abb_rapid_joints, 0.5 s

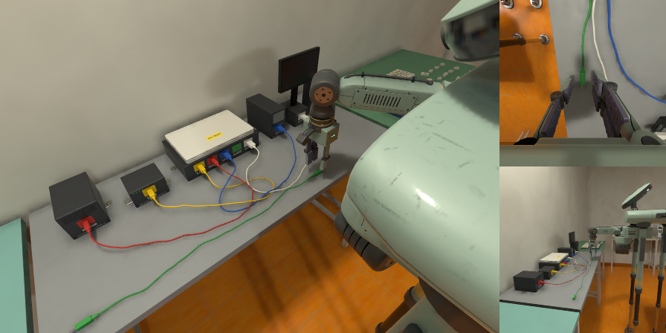R joints 100 104 -71 135 109 -96 127, 504 -172 65, 0 -7 -100, 100 1 0, 34. Torso joints 562. Base. Camera 136 326 591, 62 -41 -67, -60 -80 -6
MoveAbsJ [99.7,103.7,-71.3,134.5,109.4,-95.7,126.9], vmax, fine, tool0;
g_MoveTo 34.2;
Set_torso [561.8];
Set_base [0.0,0.0,0.0];

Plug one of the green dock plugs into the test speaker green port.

MoveAbsJ [99.8,100.6,-77.7,136.8,102.8,-93.0,127.6], vmax, fine, tool0;
g_MoveTo 21.2;
Set_base [0.2,0.1,0.0];
